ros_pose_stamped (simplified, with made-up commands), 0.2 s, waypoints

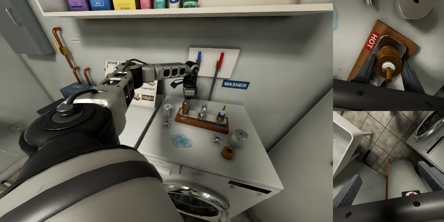R 358 -310 420, 0 0 -100, 0 100 0, 110. L 500 444 100, 0 0 -100, 61 79 0, 48. Base. Head 55 38. Camera 90 71 474, 46 64 -61, 82 -58 0
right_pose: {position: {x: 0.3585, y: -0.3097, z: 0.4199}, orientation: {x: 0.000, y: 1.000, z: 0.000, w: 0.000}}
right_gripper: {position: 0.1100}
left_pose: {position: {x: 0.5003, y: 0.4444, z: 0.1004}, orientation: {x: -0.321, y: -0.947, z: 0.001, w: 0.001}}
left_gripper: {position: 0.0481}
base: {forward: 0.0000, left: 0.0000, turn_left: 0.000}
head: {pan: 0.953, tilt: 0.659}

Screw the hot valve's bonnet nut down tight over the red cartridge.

right_pose: {position: {x: 0.3584, y: -0.3098, z: 0.4199}, orientation: {x: 0.000, y: 1.000, z: 0.000, w: 0.000}}
left_pose: {position: {x: 0.5004, y: 0.4444, z: 0.0897}, orientation: {x: -0.321, y: -0.947, z: 0.001, w: 0.001}}
left_gripper: {position: 0.0381}
